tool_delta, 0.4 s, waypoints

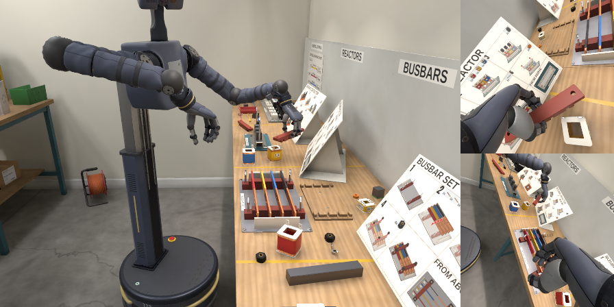R -99 342 1035, 0 100 -1, 76 0 65, 25, tips 15 27 125, 21 67 125, 4 67 125, -13 67 121, -28 69 109. L 275 478 1508, -10 99 9, -69 -13 71, 25, tips 15 -25 124, 23 -65 126, 7 -66 125, -10 -43 56, -22 -42 51. Base. Camera 1464, 0 36 93, 100 1 0

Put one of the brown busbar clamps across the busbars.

R500500500500500500500i500500500m500500500r500500500l500500500 L638438491501495541485t502481494i499511497m499509497r500500500l500500500 B500500500
